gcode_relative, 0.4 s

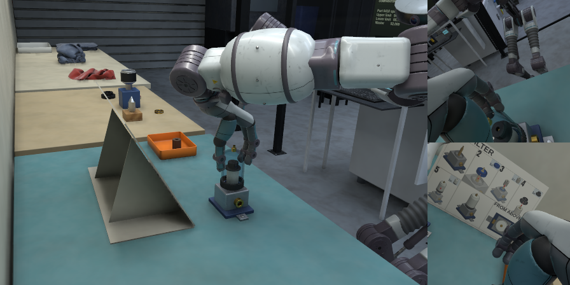R 734 -78 995, 1 0 -100, 99 17 1, 47, tips 22 25 153, 34 92 155, 9 91 155. L 774 187 932, 0 2 -100, 83 56 1, 60, tips 21 -18 153, 34 -98 155, 9 -98 154. Camera 966 1044 1293, -15 -93 -34, -99 15 4

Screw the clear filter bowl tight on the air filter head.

T1 G91 G1 X-0.1 Y-0.2 Z0.0 A0.0 B0.0 C0.0 S47.3
T2 G91 G1 X-0.4 Y-1.0 Z0.4 A-0.1 B0.3 C44.9 S60.1
